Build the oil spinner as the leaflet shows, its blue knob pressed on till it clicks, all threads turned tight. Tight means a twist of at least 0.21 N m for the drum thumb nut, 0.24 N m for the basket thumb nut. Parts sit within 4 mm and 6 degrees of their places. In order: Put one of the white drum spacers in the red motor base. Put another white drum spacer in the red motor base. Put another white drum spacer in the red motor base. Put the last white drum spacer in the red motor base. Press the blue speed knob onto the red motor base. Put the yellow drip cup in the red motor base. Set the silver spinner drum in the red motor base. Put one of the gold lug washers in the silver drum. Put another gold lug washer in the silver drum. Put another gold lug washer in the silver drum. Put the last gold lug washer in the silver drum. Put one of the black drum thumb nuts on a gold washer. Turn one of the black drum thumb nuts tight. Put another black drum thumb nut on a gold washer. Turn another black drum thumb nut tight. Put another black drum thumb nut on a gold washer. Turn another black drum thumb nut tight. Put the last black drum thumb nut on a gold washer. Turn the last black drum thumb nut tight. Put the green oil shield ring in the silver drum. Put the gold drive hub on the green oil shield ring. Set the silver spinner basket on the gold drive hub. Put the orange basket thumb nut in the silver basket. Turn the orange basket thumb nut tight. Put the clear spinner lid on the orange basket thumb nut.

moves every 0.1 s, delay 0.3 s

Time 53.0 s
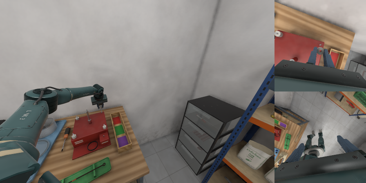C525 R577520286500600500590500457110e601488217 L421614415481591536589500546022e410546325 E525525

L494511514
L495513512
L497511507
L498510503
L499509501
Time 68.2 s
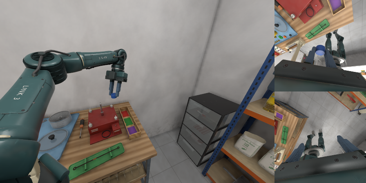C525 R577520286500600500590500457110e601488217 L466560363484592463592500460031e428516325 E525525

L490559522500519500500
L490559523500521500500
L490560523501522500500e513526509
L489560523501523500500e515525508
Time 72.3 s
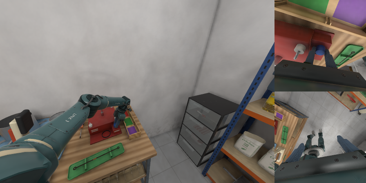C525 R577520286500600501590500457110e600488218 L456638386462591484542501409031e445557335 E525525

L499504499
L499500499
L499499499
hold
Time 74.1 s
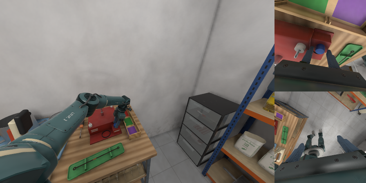C525 R577520286500600500590500457110e601488217 L456635385463591483542500409044e443555334 E525525

L495437498499499501500
L498436499499499502500
L500435500499501502500
L500435500499502502500
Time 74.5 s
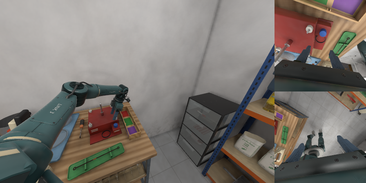C525 R577520286500600500590500457110e601488217 L453608385463591483542500409071e434539333 E525525

L500434500498503502500
L500437500498504501500e511473494
L500441500499504501500e513473493
L499448500500504502500e515473492
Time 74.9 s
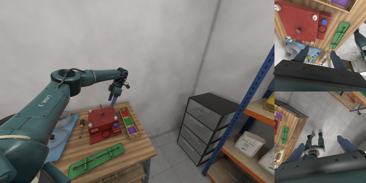C525 R577520286500600500590500457110e601488217 L453582385460590483540500409072e434530332 E525525

L500461500500504501500e516475492
L500473501e515482494
L500488501
hold
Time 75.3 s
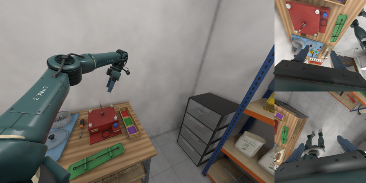C525 R577520286500600500590500457110e601488217 L453557385457589484535500406072e439518329 E525525

hold
hold
hold
hold
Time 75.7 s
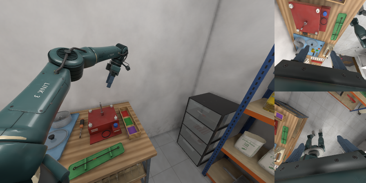C525 R577520286500600500590500457110e601488217 L453552385457589485534500406072e443513327 E525525

L500501500
hold
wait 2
B499501500
B496504500
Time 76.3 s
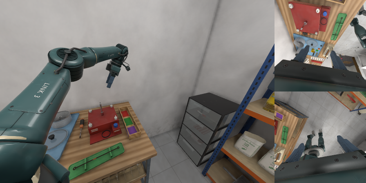C525 R577520286500600500590500457110e601488217 L453553385457589485534500406072e442513327 E525525

B492508500
B488511500
B485515500
B482518500
L500500500 B479520500
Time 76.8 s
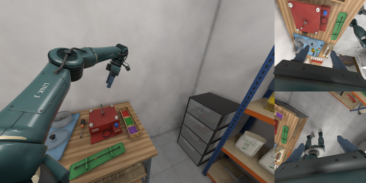C525 R577520286500600500590500457110e599488217 L453553385457589484534500406072e441513326 E525525

B476523500
B473526500
B471529500
B469531500
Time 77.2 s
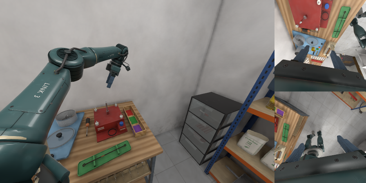C525 R577520286500600500590500457110e598488217 L453553385457589484534500406072e441513326 E525525

B466532500
B464534500
B463536500
B463537500
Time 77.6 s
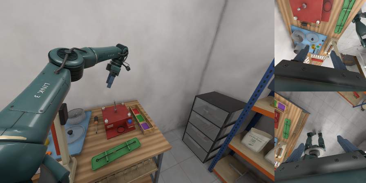C525 R577520286500600500590500457110e598488216 L453553385457589484534500406072e440513326 E525525

B462537500
B461538500
B460538500
B460538500
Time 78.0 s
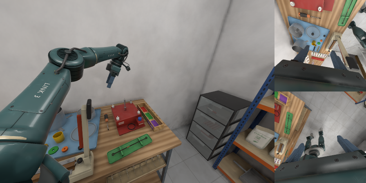C525 R577520286500600500590500457110e601488217 L453553385457589485534500406072e443513327 E525525

B461538500
B463537500
B464535500
B465534500
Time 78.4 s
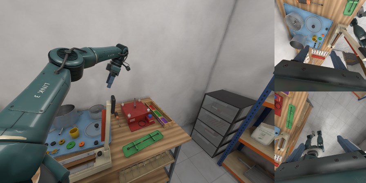C525 R577520286500600501590500457110e598488217 L453553385457589485534500406072e440513326 E525525

B467532500
B468531500
B470528500
B473526500
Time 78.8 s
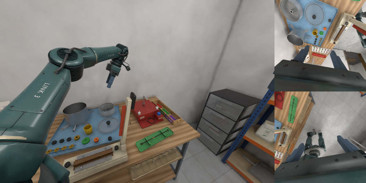C525 R577520286500600501590500457110e598488217 L453553385457589485534500406072e440513326 E525525

B476523500
B479521500
B482518500
B486514500
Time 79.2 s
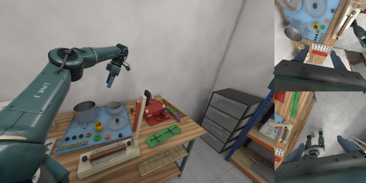C525 R577520286500600501590500457110e599488217 L453553385457589485534500406072e441513327 E525525

B489510500
B492507500
B496504500
hold
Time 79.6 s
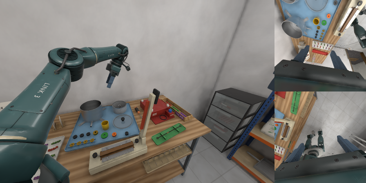C525 R577520286500600501590500457110e600488217 L453553385457589485534500406072e442513327 E525525

hold
hold
hold
hold
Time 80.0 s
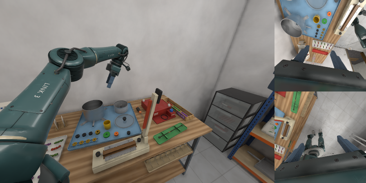C525 R577520286500600501590500457110e601488218 L453553385457589485534500406072e443513327 E525525

hold
hold
hold
R500504500e500504500 L500504500e500504500
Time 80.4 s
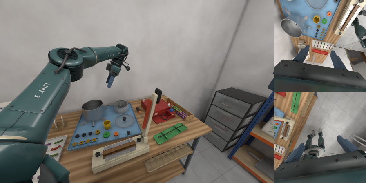C525 R577520286500600500590500457110e601488217 L453553385457589485534500406072e443513327 E525525

R500511500e500511500 L500511500e500511500
R500519500e501518500 L500519500e499518500
R500524500e502521500 L500524500e498521500
R500525500e502522500 L500525500e498521500
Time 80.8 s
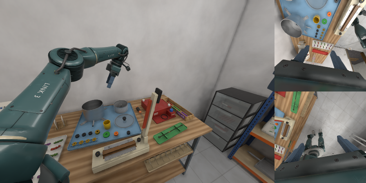C525 R577520286500600501590500457110e601488217 L453553385457589485534500406072e443513327 E525525

R500522500e501520500 L500522500e499520500
R500519500e500519500 L500519500e500519500
R500517500e499519500 L500518500e500519500
R500516500e498519500 L500516500e501519500
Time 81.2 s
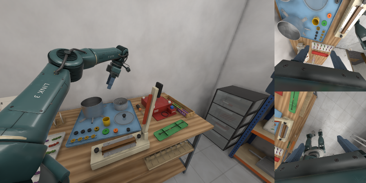C525 R577522286500600500590500457110e601487217 L453555385457589485534500406072e442513327 E525525

R500513500e497517500 L500512500e503518499
Re498509500 L500505500
hold
hold
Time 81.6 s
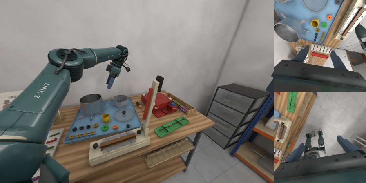C525 R577521286500600500590500457110e601487217 L453554385457589485534500406072e442513327 E525525

hold
hold
L497514503500501500500
L494528506500502501500
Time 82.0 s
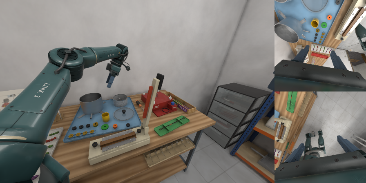C525 R577520286500600501590500457110e600488217 L453553385457589485534500406072e443513327 E525525

L491540508500503502500
L490548510499504502500
L489552511499505501500
L489554512500507501500
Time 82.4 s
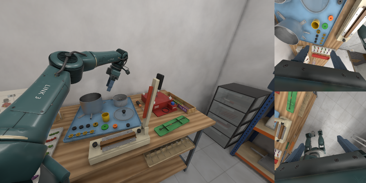C525 R577520286500600500590500457110e601488217 L451561387456589485532500405072e441516328 E525525

L489555513500510501500e493528507
L489555513500511501500e492532506
L490551510500510501500e494529505
L492544507500508501500e496525503
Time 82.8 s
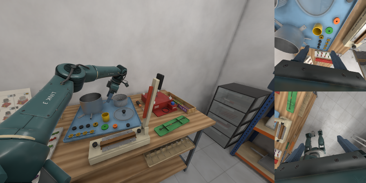C525 R577520286500600501590500457110e601488217 L446587392452587490520500402072e438529332 E525525

L495535504500505501500e497522501
L496525502501502500500
L498512501
hold
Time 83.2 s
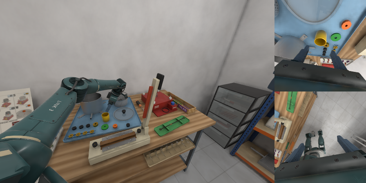C525 R577520286500600501590500457110e601488217 L443605395450586495509499400072e436538334 E525525

hold
hold
hold
hold
hold
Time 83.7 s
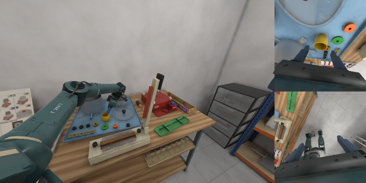C525 R577520286500600500590500457110e600488217 L442610396450587496508500400072e436542334 E525525

hold
L494509499
L489518498
L487522498
L488520498
L490517499
L493513499
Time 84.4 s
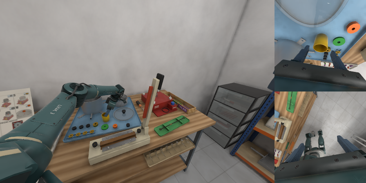C525 R577520286500600500590500457110e601488217 L438616395450587496508500400072e434545334 E525525

L495508499
L497504500500500500460
L499502500499500500460
L500501500500500500460
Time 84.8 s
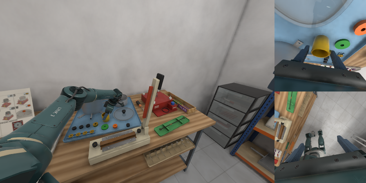C525 R577520286500600500590500457110e601488217 L435622395450587496508500400072e432548333 E525525

L501500500500500500460
L500500500500500500490
L500500500500500500490
L500498500500500500490
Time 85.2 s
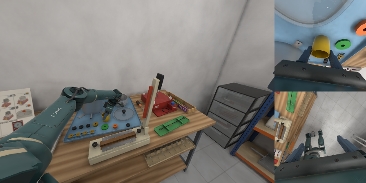C525 R577520286500600500590500457110e600488217 L434623395450587496508500400055e432548333 E525525

L500487500
L501474501
L508463501500503500500
L516457501500507500500
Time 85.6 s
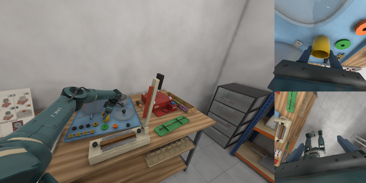C525 R577520286500600500590500457110e601488217 L435622395450587496508500400055e432548333 E525525

L527456502500513500500
L534460503500517500500
L538460503500520500500
L538460503499523500500
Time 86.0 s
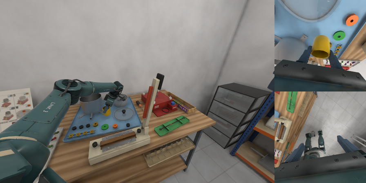C525 R577520286500600500590500457110e601488217 L440605395450587500500500400055e430540333 E525525

L534464503499523500500
L530469504500521500500
L524476503500517500500
L517483502500512500500
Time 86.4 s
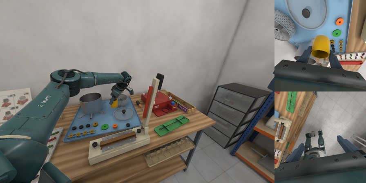C525 R577520286500600500590500457110e600488217 L456587396453587516468500405055e433530332 E525525

L509491501500506500500
hold
hold
hold
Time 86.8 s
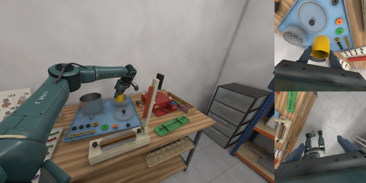C525 R577520286500600500590500457110e600488218 L465578397457587526448500415055e435525331 E525525

hold
hold
L499501500
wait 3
B503501496
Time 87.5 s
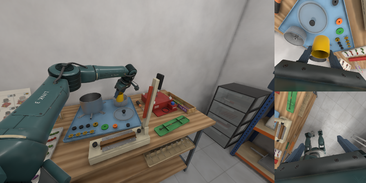C525 R577520286500600500590500457110e601488217 L465578397457587526447500415055e435525330 E525525

B513505483
B526510466
B538513451
B546516441
B549517436
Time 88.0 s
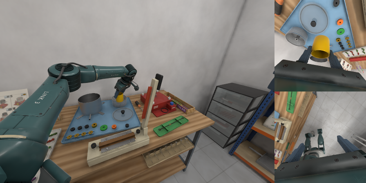C525 R577520286500600501590500457110e601488218 L465577398457587526447500415055e435525331 E525525

B548517437
B544515444
B534511456
B522507471
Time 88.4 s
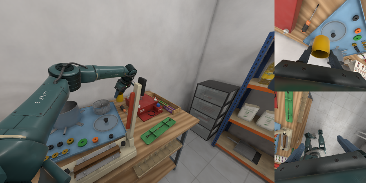C525 R577520286500600501590500457110e601488218 L465578397457587526447499415055e438525335 E525525

B508503488
hold
hold
hold
